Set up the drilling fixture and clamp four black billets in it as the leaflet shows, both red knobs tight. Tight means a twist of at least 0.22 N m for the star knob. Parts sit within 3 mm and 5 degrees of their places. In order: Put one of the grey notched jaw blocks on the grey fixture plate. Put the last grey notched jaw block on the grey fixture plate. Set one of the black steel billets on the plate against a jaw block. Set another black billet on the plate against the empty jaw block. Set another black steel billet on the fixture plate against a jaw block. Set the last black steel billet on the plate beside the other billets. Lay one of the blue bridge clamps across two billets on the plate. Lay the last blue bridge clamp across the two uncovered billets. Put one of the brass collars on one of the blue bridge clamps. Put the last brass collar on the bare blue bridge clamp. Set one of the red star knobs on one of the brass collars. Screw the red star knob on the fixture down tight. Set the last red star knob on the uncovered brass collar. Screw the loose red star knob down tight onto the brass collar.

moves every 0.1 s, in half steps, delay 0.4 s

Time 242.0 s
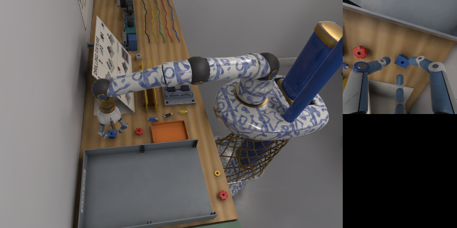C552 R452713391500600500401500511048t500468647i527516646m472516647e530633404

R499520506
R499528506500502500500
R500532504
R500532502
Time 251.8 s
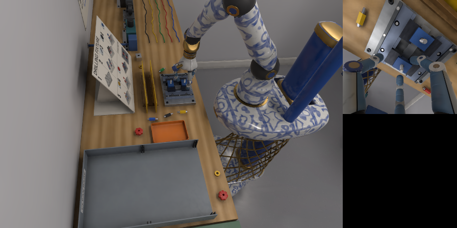C552 R532709469499600491478509597062t500451647i530517647m471517647e558583430

R500496500
hold
hold
hold
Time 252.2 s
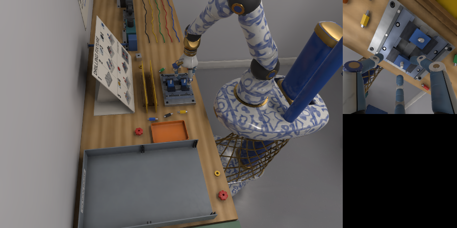C552 R532706469499600490478509597062t500451647i530517647m471517647e560582430

Rt500495502i506503502m494503502
Rt500484503i519511504m481511504
Rt500473501i529517502m471517502
Rt500477499i531518498m469518498
Rt500484497i524514495m475514495
Rt500492497i514508496m486508496
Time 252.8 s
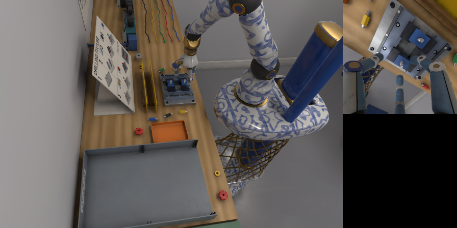C552 R532706469499600490478509597069t500448648i533519648m467519648e560581430

Rt500496499
hold
hold
R500492500t500506500i497499500m503498500
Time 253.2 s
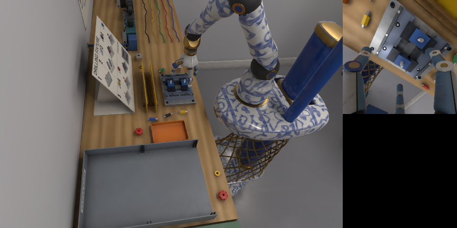C552 R532706469499600490478509597140t500420647i567538648m433539648e560581430

R498482502t500512500i492496500m508496500
R491474505500492500500t500511499i489494500m511494500e511496493
R481470512500484500500t500509500i490494500m510494500e507498495
R468468521500474500500t500506500i490494500m510494500e498502502
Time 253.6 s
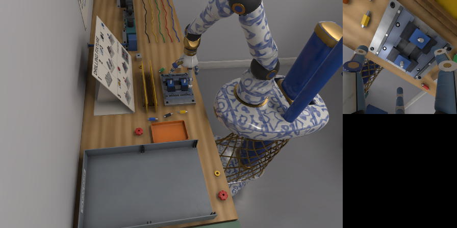C552 R532706469499600490478509597142t500418647i571541646m430541646e560581430

R455470529502464502500t500505500i490494500m510494500
R438476538502452502500t500505500i490494500m510494500
R425482546502442502500t500506500i490494500m510494500
R416492551502436504500t500508500i490494500m510494500
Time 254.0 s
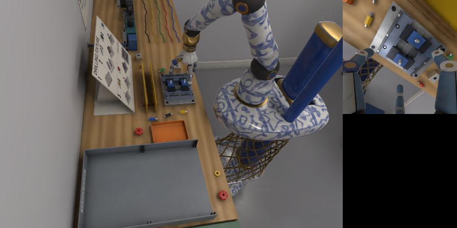C552 R529700471499600490470509595119t500432647i558534647m442534647e562581429

R412498555502432504500t500509500i490494499m510494498
R411500557502430504500t500509500i490494495m510494494
R410500557499430506500t500509499i490494490m510494490
R410500555499430506500t500508499i489494487m511494488e450556551
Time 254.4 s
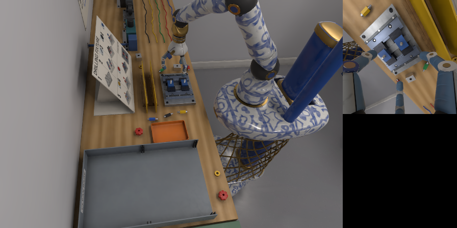C552 R514695480502600492436507576095t500439647i546526647m454526647e553586435

R410502555500428504500t500510496i490495491m510494492
R414510551500432504500t500511492i491495496m508495496
R422518550500440504500t500512489i497498499m503499499
R435532541500450504500t500513490i497498499m503499499
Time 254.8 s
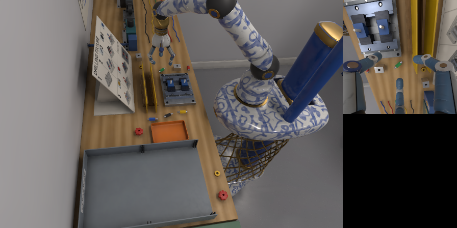C552 R494694492504600493406506533066t500451646i532518639m468518639e542598446

R448548531500460504500t500510494
R463558522500472504500t500507498m502499500
R476560514500482504500t500497503i495497498m505497498
R487556507502490502500t500493502i499500500m500499500
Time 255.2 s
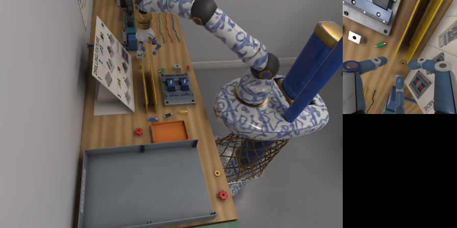C552 R478696501506600494401505489045t500464638i523514633m476513633e534610456

R496548502502498502500t500501499
R500534500t500506497m498501501
R500518500t500506498
R500506500
